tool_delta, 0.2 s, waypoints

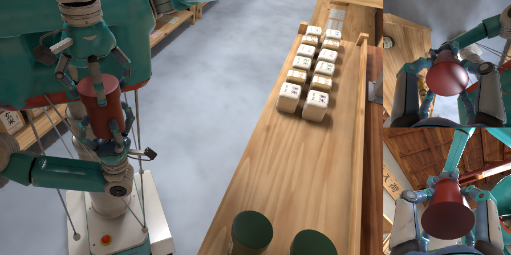R -165 374 438, -1 -100 1, -63 1 77, 60, tips 0 -39 123, 40 0 123, 0 35 122, -33 0 122. L -162 309 439, 0 100 0, -94 0 -34, 69, tips 0 42 123, 42 0 123, 0 -40 122, -41 0 123. Camera 599, 2 68 73, 100 -3 0

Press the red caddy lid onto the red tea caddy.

R500499498501500500496m500500500r500500500 L500500501500499500486t500473492i462496485m500538484r538496485
